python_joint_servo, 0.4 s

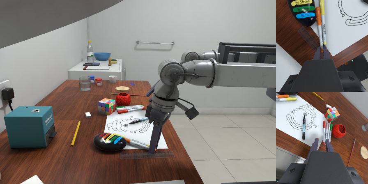R joints 1 74 60 1 -47 -30, 745 -179 826, 68 0 -73, 35 -88 32, 25. L joints -3 133 166 3 -83 -28, 776 113 765, 12 -6 -99, -52 -86 -1, 9. Torso joints 512. Camera 872 568 1089, -9 -95 -31, -100 8 4
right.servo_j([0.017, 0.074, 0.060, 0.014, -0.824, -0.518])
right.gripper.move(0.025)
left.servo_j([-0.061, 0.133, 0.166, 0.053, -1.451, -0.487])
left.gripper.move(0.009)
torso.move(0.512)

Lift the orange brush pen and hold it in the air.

right.servo_j([0.004, 0.079, 0.065, 0.006, -0.852, -0.794])
left.servo_j([-0.076, 0.096, 0.129, -0.025, -1.213, -0.538])
left.gripper.move(0.008)
